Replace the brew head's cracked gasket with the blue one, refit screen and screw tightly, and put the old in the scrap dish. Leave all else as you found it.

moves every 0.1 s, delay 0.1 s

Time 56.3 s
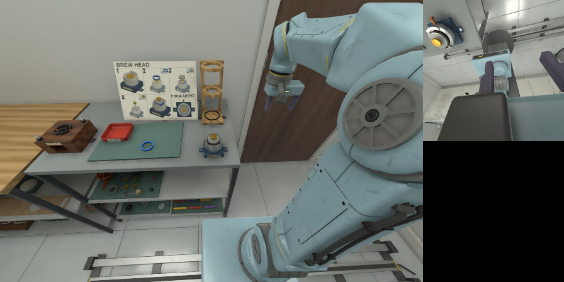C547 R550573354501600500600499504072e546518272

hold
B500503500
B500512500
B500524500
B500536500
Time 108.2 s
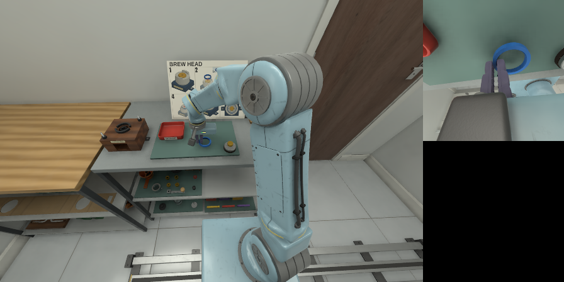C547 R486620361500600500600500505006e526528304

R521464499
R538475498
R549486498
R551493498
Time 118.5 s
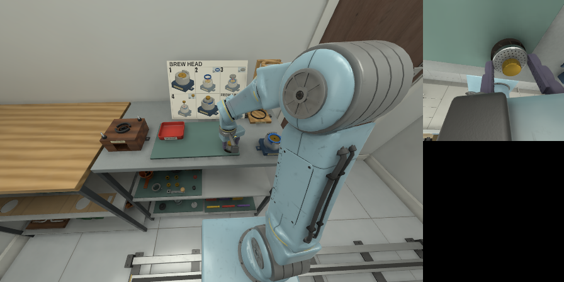C547 R516622353500600500590500543052e539522292

R500492500
hold
hold
R500496500
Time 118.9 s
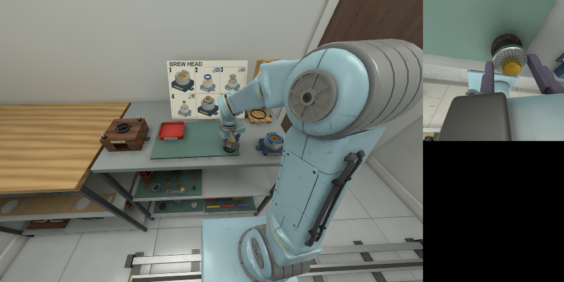C547 R516618353500600500590500543052e539521289

R500491500
R500482500500499500500
R503476500
R515472500499498500500
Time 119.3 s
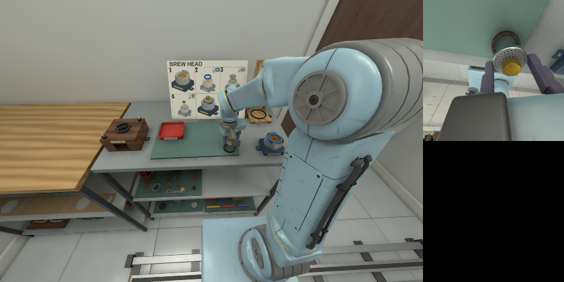C547 R517613353500600500590500544052e540521287

R528472501499497500500
R540480501500497500500
R546490501500498499500
R549495501500498499500
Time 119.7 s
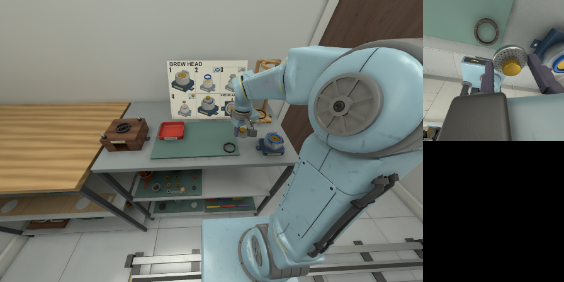C547 R530603353500600500588500547052e543519281

R549496501500497500500
R549495501500497500500
R547496502500498500500
R545501501500498499500
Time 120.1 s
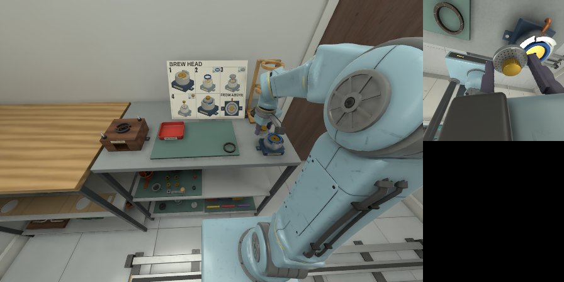C547 R551601354500600499586500550052e546519279

R541507501501498499500
R525513501
R511515500
R502510500
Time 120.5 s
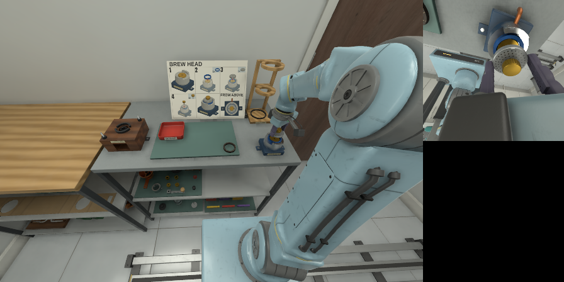C547 R565605354500600500585500552052e549519281

hold
hold
hold
R500504500
R500508500
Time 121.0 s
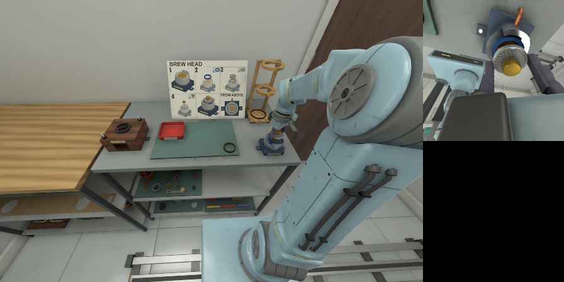C547 R565607354501600500585499552052e549520283

R500509500
R500506500
R500505500
R500505500
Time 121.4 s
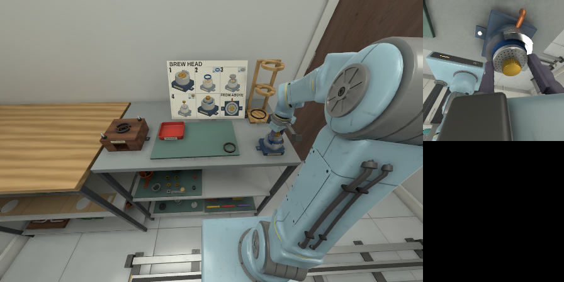C547 R565610354500600500585500552052e549520284

hold
hold
hold
R500500500500500501510
R500500500500500501506
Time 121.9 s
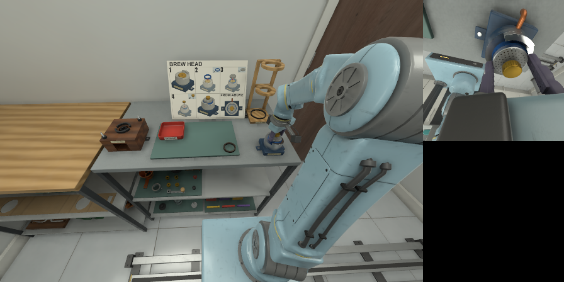C547 R565611354501600500585500552052e549520285

hold
hold
R500499500
R498498499
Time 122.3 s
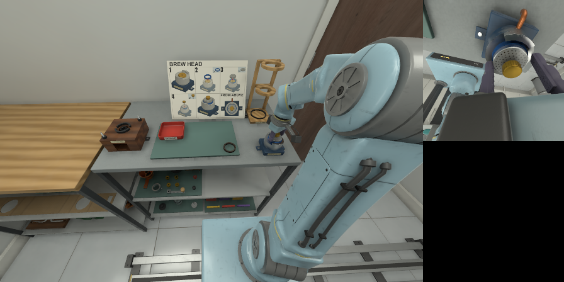C547 R565611354500600500585500552058e549520285

R498495499
R499491499
R503491501500492500500
R508495501500479500500
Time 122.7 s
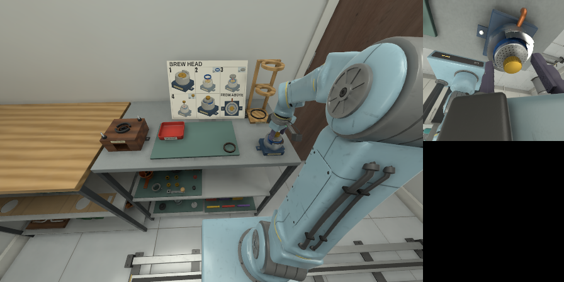C547 R565609354500600500585500552058e549520283

R510499501500466500500
R509500498500457499500
R508500497500453499500
R507500497500452500500
